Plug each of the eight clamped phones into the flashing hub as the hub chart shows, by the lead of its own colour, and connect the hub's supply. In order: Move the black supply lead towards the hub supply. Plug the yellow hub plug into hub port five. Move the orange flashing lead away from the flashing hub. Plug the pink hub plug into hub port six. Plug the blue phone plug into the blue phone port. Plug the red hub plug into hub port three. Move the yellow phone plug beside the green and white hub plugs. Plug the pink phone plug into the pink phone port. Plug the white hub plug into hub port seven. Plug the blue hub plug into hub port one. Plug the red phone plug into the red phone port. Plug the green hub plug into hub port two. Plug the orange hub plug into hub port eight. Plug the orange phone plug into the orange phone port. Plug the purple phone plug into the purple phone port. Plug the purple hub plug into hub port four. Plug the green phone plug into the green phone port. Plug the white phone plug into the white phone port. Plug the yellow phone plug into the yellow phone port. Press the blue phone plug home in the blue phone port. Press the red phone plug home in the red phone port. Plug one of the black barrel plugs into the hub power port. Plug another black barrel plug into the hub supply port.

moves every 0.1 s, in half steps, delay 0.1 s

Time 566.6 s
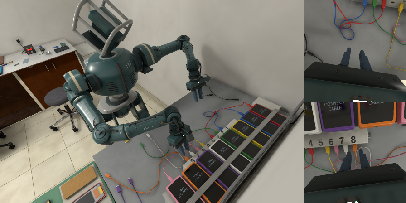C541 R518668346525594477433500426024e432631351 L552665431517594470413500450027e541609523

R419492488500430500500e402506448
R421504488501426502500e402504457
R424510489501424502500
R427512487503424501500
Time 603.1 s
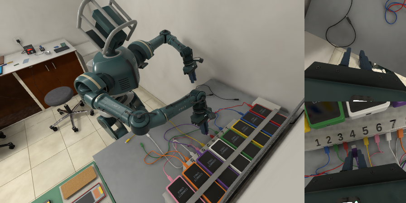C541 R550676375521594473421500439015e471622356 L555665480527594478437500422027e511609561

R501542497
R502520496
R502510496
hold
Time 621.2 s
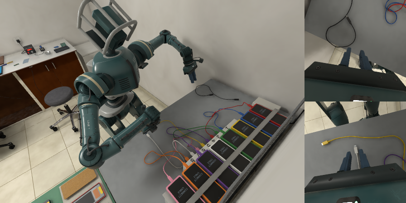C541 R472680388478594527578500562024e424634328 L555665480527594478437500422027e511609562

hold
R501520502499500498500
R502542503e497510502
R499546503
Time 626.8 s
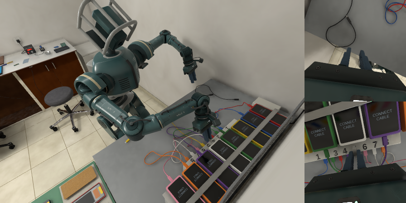C541 R548664358521594473421500439011e466622349 L555665480527594478437500422027e511609562

R506500491
R507500493500498500500
R508500490
R510500489
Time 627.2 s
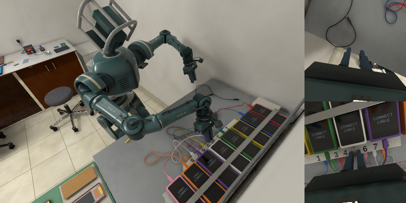C541 R549664357521594473421500438011e467622350 L554665480527594478437500422027e511609562

R510500486
R513502482
R514502481
R515502479
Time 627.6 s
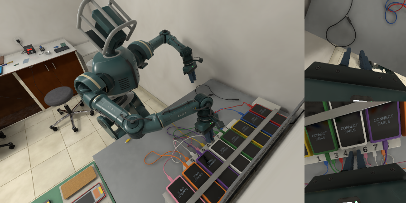C541 R550664355520594474421499439011e467621351 L554665480527594478437500422027e511609562

hold
R509502487
R506502491
R502502496
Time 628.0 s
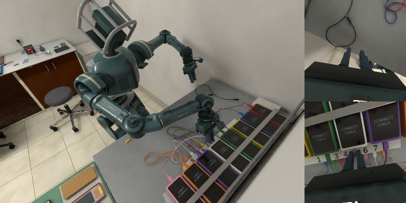C541 R550664355520595474421499439011e467621351 L554665480527594478437500422027e511609562

R501502497
hold
hold
R502500496500500500512 L500500500500500500497
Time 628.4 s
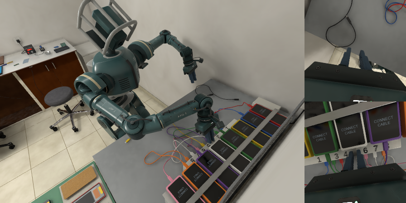C541 R550664355521594473421500438011e467622350 L555665480527594478437500422027e511609561

hold
hold
hold
R498498501
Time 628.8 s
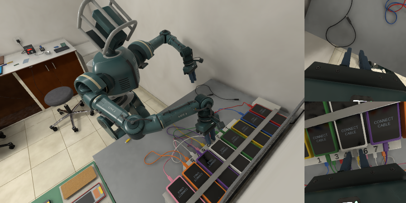C541 R551664355521594473421500438023e467622351 L555665480527594478437500422024e511609562

R493480507
R484458512
R463438512500496500500 L500500500
R436436503503492501500
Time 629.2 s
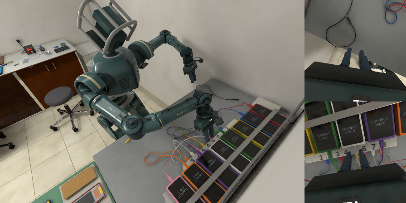C541 R548658357521594473421500438023e466620349 L555665480527594478437500422024e511609562

R403464486505488504500e428492432
R380496472506482506500e404510424
R371516469507478507500e387522428
R369524470505476508500e379520437
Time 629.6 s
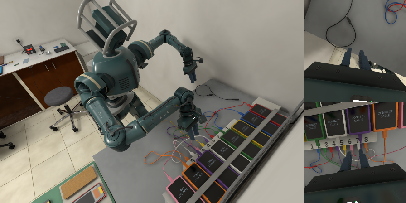C541 R527652353522595478429501430023e452619336 L555665480527594478437500422024e511609562

R371526469505474508500
R372526468506474510500
R373524469506474510500
R372524471506474510500
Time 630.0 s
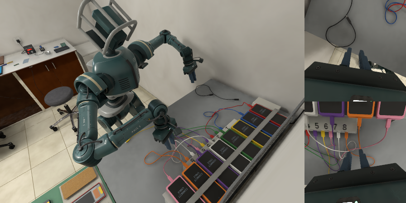C541 R500657346521597486443500418023e425622325 L555665480527594478437500422024e511609562

R371526469505476508500
R373526470504480507500
R386522474504484507500
R402518477503490505500
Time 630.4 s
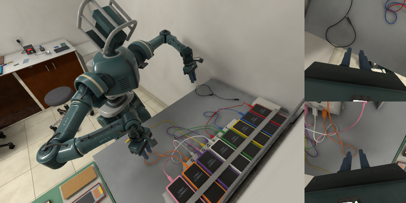C541 R470663339517598492458500409023e388617325 L554665480527594478437500422024e511609562

R433512484
R460508490501498502500 L498500497
R482504495 L489502483
R491502497 L479502464
